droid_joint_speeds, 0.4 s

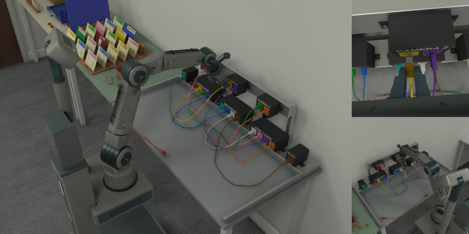R joints -22 19 -26 83 10 50 -6, 672 18 229, 49 -1 -87, 1 -100 2, 13. Torso joints 329. Base. Camera -368 -1210 1279, 41 67 -62, 84 -54 -2

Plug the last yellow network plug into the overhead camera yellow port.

[0.05, 0.10, 0.02, -0.14, 0.04, 0.04, -0.02, 1.00, 0.000, 0.000, 0.000, 0.000]
